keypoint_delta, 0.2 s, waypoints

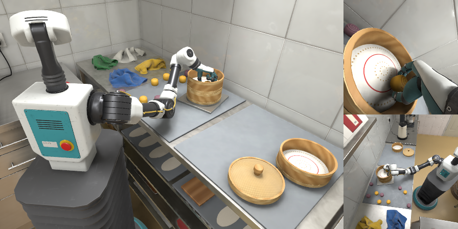R 207 616 1162, 21 96 -17, 92 -14 36, 50, tips 15 14 125, 23 78 126, 6 79 126, -10 42 59, -22 41 53. Base. Camera 759, 1 58 82, 100 -1 0

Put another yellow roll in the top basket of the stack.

R500496500497501499505500502t500498500i500503500m500503500r500500503l501498503 B500500500
